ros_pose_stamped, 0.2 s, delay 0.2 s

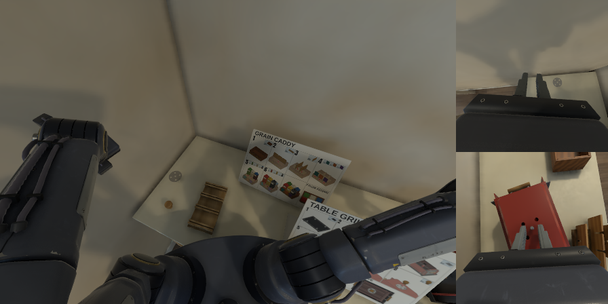R -15 -877 205, -27 -46 -84, -86 50 0, 24. L 347 327 418, 39 48 -79, 77 -64 0, 17. Base. Camera 46 -11 790, 63 -7 -77, -11 -99 0
right_pose: {position: {x: -0.0149, y: -0.8772, z: 0.2050}, orientation: {x: 0.478, y: -0.832, z: 0.139, w: 0.243}}
right_gripper: {position: 0.0242}
left_pose: {position: {x: 0.3474, y: 0.3266, z: 0.4182}, orientation: {x: -0.856, y: -0.401, z: -0.295, w: 0.140}}
left_gripper: {position: 0.0174}
base: {forward: 0.0000, left: 0.0000, turn_left: 0.000}

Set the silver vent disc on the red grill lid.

right_pose: {position: {x: 0.0260, y: -0.8132, z: 0.2330}, orientation: {x: 0.479, y: -0.830, z: 0.137, w: 0.251}}
left_pose: {position: {x: 0.3477, y: 0.3271, z: 0.4179}, orientation: {x: -0.856, y: -0.401, z: -0.295, w: 0.140}}
